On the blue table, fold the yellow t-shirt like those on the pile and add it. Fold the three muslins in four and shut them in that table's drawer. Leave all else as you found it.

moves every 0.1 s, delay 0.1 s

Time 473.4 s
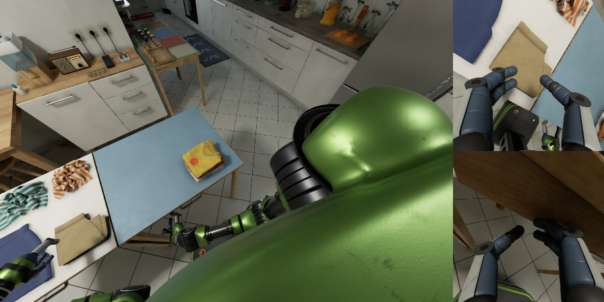C558 R429725282450550570550450571014t500484645i512516647m488515646e543657276 L344664247472585544539468586037t500528645i512474647m488474646e433655211

R517498483499500499500i500503500
R518496485498500498500t500496500i500504500m500505500
R521492487497500498500t500495500i500505500m500505500
R525489488497500498500m500504500
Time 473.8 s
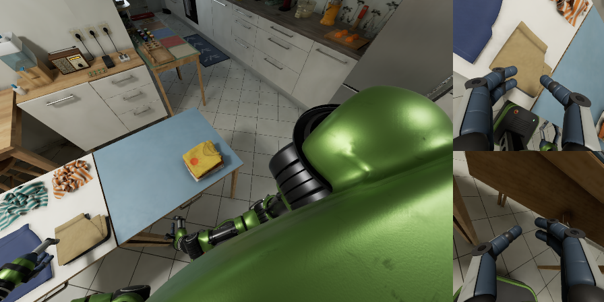C558 R434725277450552570549451572022t500480645i512519647m488519646e546657278 L344664247472585544539468586037t500528645i512474647m488474646e433655211

R529486490496500498500t500494500i500506500m500506500
R532483491496500498500
R534480494496500497500t500494500i500507500m500507500
R536479495497500497500i500504500m500504500
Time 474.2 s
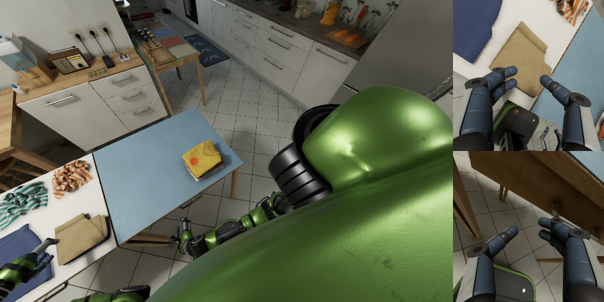C558 R443720274452556567548453574034t500474645i512525647m488525646e554656281 L344664247472585544539468586037t500528645i512474647m488474646e433655211

R536478496497501497500t500493500i500507500m500507500
R536478496497501498500t500496500i500504500m500504500
R535478497496501498500t500493500i500507500m500507500
R534478498496500498500t500496500i500504500m500504500
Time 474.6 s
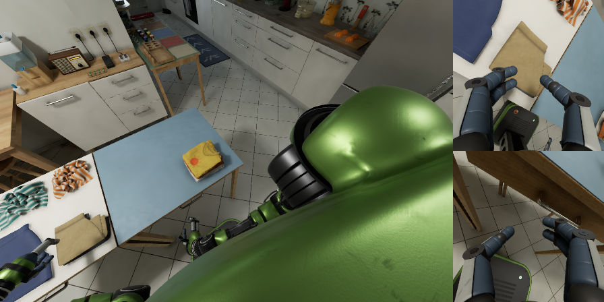C558 R455713272454560565547454576047t500468645i512531647m488531646e563654287 L344664247472585544539468586037t500528645i512474647m488474646e433655211

R531480499496500497500t500493500i500508500m500508500
R528482499497500497500t500496500i500504500m500504500
R523485499497500497500t500492500i500508500m500508500
R518488499497500497500
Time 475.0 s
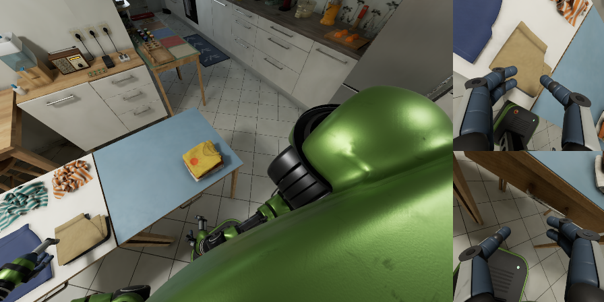C558 R465707271456565562545456578060t500461645i512538647m488538646e571650293 L344664247472585544539468586037t500528645i512474647m488474646e432655211

R511493499
R506496499
R503499499
hold
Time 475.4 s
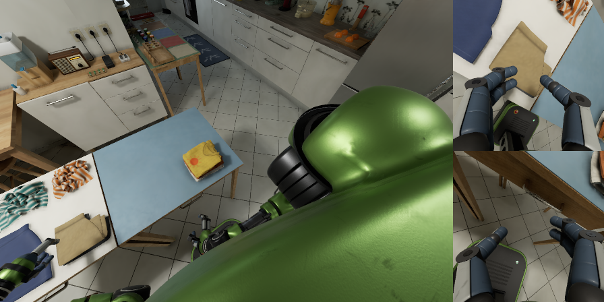C558 R468704271457567561544457579070t500456645i512543647m488543646e574649295 L344664247472585544539468586037t500528645i512474647m488474646e432655211

hold
hold
hold
hold
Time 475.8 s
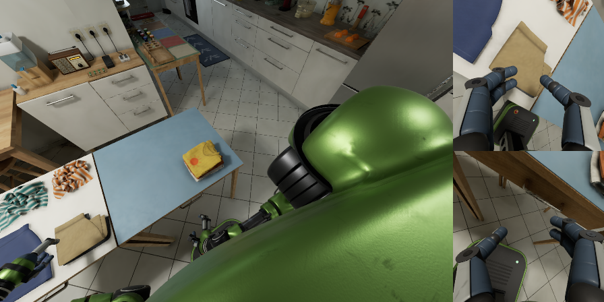C558 R469704271457567561544457579070t500456645i512543647m488543646e574649296 L344664247472585544539468586037t500528645i512474647m488474646e433655211

hold
hold
hold
hold
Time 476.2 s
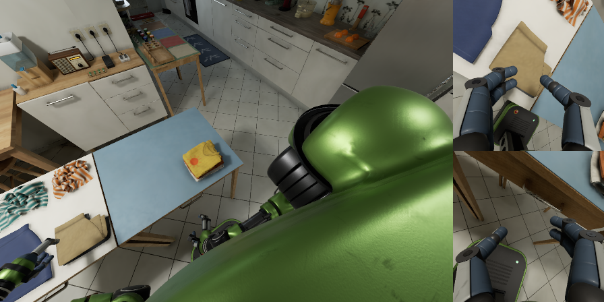C558 R469704271457567561544457579070t500456645i512543647m488543646e574649295 L344664247472585544539468586037t500528645i512474647m488474646e433655211

done
